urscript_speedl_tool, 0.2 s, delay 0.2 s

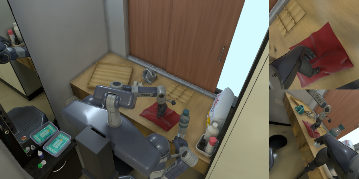R 232 1302 752, -2 98 20, -11 -20 97, 96, tips 15 -12 123, 21 106 124, 4 106 125, -13 107 122, -28 104 102. L 169 1408 1101, -31 86 -40, -52 -51 -69, 40, tips 14 -20 124, 21 -74 125, 4 -75 125, -13 -75 122, -28 -77 109. Base. Camera 2235, -1 72 70, 100 1 0

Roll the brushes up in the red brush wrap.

speedl(in_tool([0.000, 0.000, 0.000, 0.00, 0.00, 0.00]), a=5) # right
rq_move(0) # right
set_thumb([0.000, 0.000, 0.000]) # right
set_index([0.000, 0.000, 0.000]) # right
set_middle([0.000, 0.000, 0.000]) # right
set_ring([0.000, 0.000, 0.000]) # right
set_little([0.000, 0.000, 0.000]) # right
speedl(in_tool([0.001, -0.030, -0.015, 0.38, 0.00, 0.00]), a=5) # left
rq_move(126) # left
set_thumb([-0.004, 0.007, 0.000]) # left
set_index([0.000, -0.009, 0.000]) # left
set_middle([0.000, -0.008, 0.000]) # left
set_ring([0.000, -0.013, 0.000]) # left
set_little([0.001, -0.011, 0.000]) # left
set_base([0.000, 0.000, 0.00])
